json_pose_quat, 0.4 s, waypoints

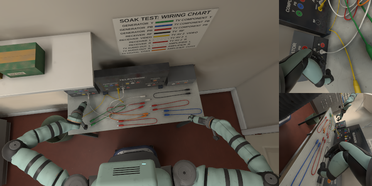R 349 -401 125, 39 -12 -91, 29 96 0, 8, tips 14 25 91, 15 54 92, 5 37 62. L 502 288 51, 20 35 -91, -86 50 1, 8, tips 15 -25 90, 14 -55 92, 5 -36 62. Base. Camera 224 -50 1218, 28 -4 -96, -12 -99 0
{"right": {"position": [0.349, -0.401, 0.125], "rotation": [0.207, 0.145, 0.967, -0.033], "gripper": 0.008, "thumb": [0.014, 0.025, 0.091], "index": [0.015, 0.054, 0.092], "middle": [0.005, 0.037, 0.062]}, "left": {"position": [0.502, 0.288, 0.051], "rotation": [0.178, -0.488, 0.848, 0.106], "gripper": 0.008, "thumb": [0.015, -0.025, 0.090], "index": [0.014, -0.055, 0.092], "middle": [0.005, -0.036, 0.062]}, "base": [0.000, 0.000, 0.000]}

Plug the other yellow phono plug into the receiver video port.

{"right": {"thumb": [0.015, 0.025, 0.091]}, "left": {"position": [0.475, 0.302, 0.049], "rotation": [0.148, -0.676, 0.707, 0.146], "thumb": [0.015, -0.024, 0.090], "index": [0.014, -0.055, 0.091]}}
